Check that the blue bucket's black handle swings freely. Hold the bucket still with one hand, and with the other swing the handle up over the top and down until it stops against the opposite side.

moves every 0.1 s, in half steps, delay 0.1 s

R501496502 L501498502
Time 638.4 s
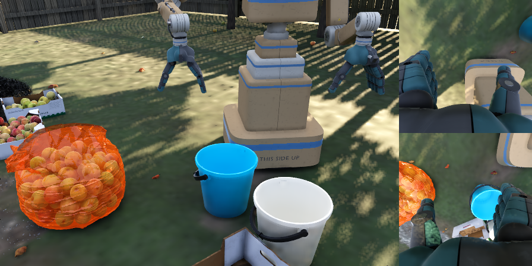C526 R474613609499600501600501505156t500404681i543593684m514593684r486593684l457593684e457531688 L659613593500600501400500495156t500597680i543407683m514407683r486407683l457407683e662574670

R507494500497504499500t500506500i500494500m500494500r500494500l500494500 L496498498497504502500
R515494497495512496500t500511500i500489500m500489500r500489500l500489500 L491498494493510507500
R523492495492520495500t500511500i500489500m500489500r500489500l500489500 L483498489489518512500
R529490490490526492500t500510499i500489500m500489500r500489500l500489500 L480500484485522514500
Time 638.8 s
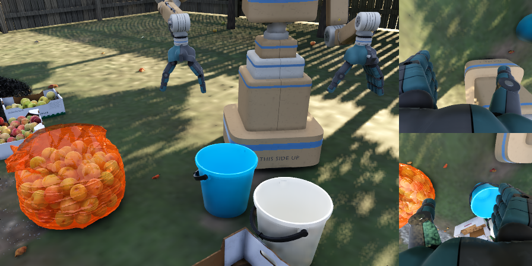C526 R475613608501600498600499499149t500411682i543585684m514585684r486585684l457585684e457531688 L657614592497600497400497501156t500597680i543407683m514407683r486407683l457407683e662574671

R534488490487530492500t500509499i500489500m500489500r500489500l500489500 L476500482483526514500
R535488491486532490500t500510499i500489499m500489499r500489499l500489499 L475500480481528515500
R537488490487532487500t500510499i500490499m500490499r500490499l500490499 L474500479480528518500
R537488490487532487500t500510500i500489500m500489500r500489500l500489500 L475502480480528518500
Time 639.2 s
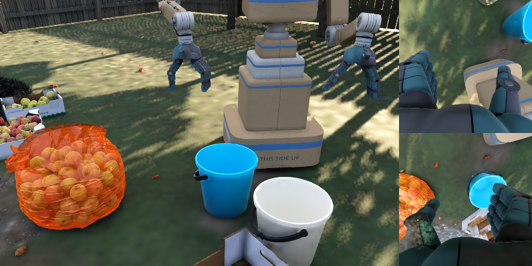C526 R483611606506599488597491476125t500422681i543572684m514572684r486572684l457572684e457530691 L651614587484598487403487522156t500597680i543407683m514407683r486407683l457407683e664574674

R536488489488532489500t500511500i500488500m500488500r500488500l500488500 L472502480479528519500
R534488490487530487500t500511500i500488500m500488500r500488500l500488500 L471500481479528519500
R532486491487530487500t500511500i500488500m500488500r500488500l500488500 L471498481480526518500
R535486491487532487500t500511500i500488500m500488500r500488500l500488500 L471498481479526519500
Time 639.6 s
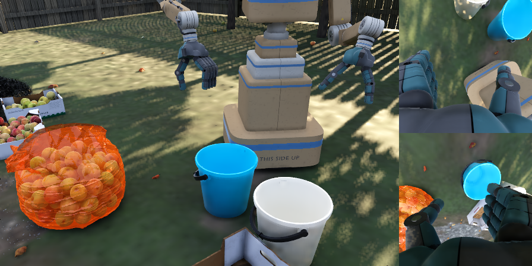C526 R490609603511597477587480455101t500433681i543559684m514559684r486559684l457559684e458530694 L645615582468592478412480544156t500597680i543407683m514407683r486407683l457407683e669574677

R534486490487532484500t500511500i500488500m500488500r500488500l500488500 L471496481479526519500
R533484493487530484500t500511500i500490500m500490500r500490500l500490500 L471496481477526520500
R531482492487530484500t500511500i500495500m500495500r500495500l500495500 L467494479477524520500
R529484493487530484500t500511500i500496500m500496500r500496500l500496500 L468496480477524520500
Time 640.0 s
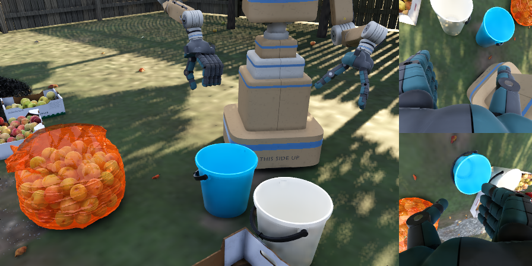C526 R497606600514593465572466439077t500443681i543546684m514546684r486546684l457546684e459531699 L638614578451583472426478563156t500597680i543407683m514407683r486407683l457407683e672573677

R529484493486530483500t500503500 L469494477474524519500
R529482493486528483500t500510498i500493499m500493499r500493499l500493499 L470494479474522519500
R529482493488528482500t500504500i500499500m500499500r500499500l500499500 L468494480474520519500
R526482493488528482500t500506499i500498500m500498500r500498500l500498500 L468496480474520519500
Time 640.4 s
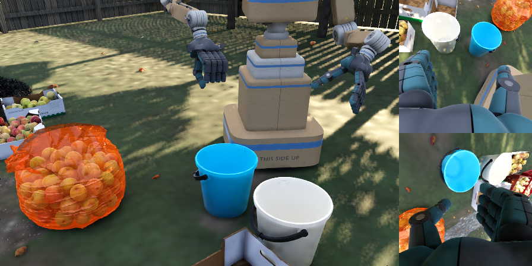C526 R504603598517587453551452429064t500451680i543542683m514542683r486542683l457542683e462533704 L630613573435569468442481579156t500597680i543407683m514407683r486407683l457407683e674572676

R524482494488528482500t500501500i500502500m500502500r500502500l500502500 L470496479476518518500
R523482495488526482500 L471498481478516517500
R521482496490520485500 L476498485481512515500
R515486497492516488500 L482498488486508512500
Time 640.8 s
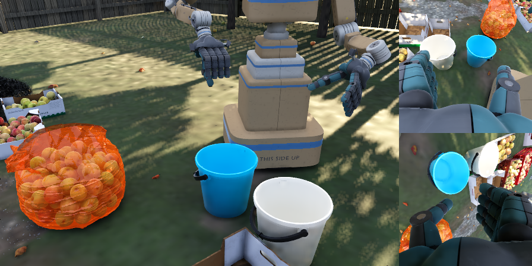C526 R509600596517580443529440425063t500454680i543543683m514543683r486543683l457543683e467537710 L623613568422554467455489589156t500597680i543407683m514407683r486407683l457407683e674572672

R509490499496510493500 L488498493491506508500
R506496501498504497500
hold
R501496502 L501496502
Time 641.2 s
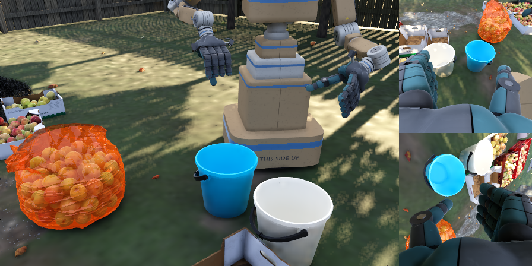C526 R510599596517578439521437425063t500454680i543543683m514543683r486543683l457543683e471539713 L621613567419548467459492591156t500597680i543407683m514407683r486407683l457407683e673572670

hold
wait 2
R501494502 L502496503
hold
hold
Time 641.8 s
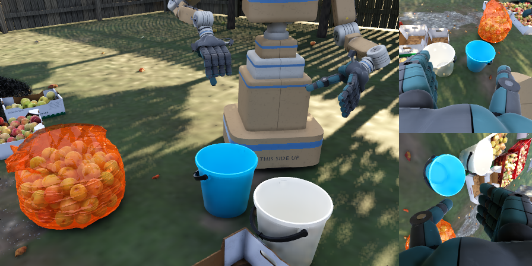C526 R510599596518578439521437425063t500454680i543543683m514543683r486543683l457543683e470539713 L621613567419548467459492591156t500597680i543407683m514407683r486407683l457407683e673572670

hold
R501498502
R501502502 L501502502
R501512502e499514496 L501512502e499514496
R501522502e495520492 L499524503e501528497
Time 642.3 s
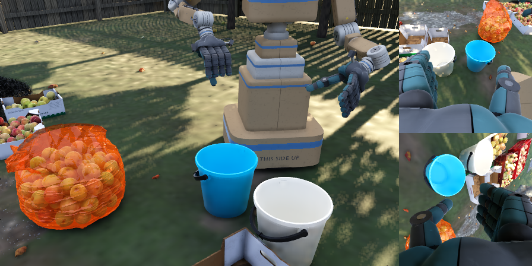C526 R510600596518578439521437425063t500454680i543543683m514543683r486543683l457543683e471540713 L621614567419548467459492591156t500597680i543407683m514407683r486407683l457407683e673573670

R501530502e492526491 L501532502502500499500e502538496
R501534502501500502500e493530493 L501536502e502540496
R501544504e499538496 L501546502e502542496
R501552502500500500500e508546497 L501554502e499544496
